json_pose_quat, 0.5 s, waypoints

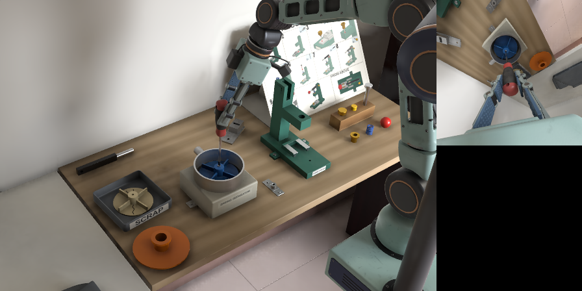R 504 137 1045, 19 32 -93, -88 47 -2, 32. Base. Camera -466 935 1949, 61 -49 -63, -61 -79 3
{"arm": {"position": [0.504, 0.137, 1.045], "rotation": [0.168, -0.505, 0.841, 0.090], "gripper": 0.032}, "base": [0.000, 0.000, 0.000]}

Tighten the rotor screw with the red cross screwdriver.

{"arm": {"position": [0.501, 0.141, 1.042], "rotation": [0.187, -0.109, 0.976, 0.016], "gripper": 0.000}, "base": [0.000, 0.000, -0.001]}
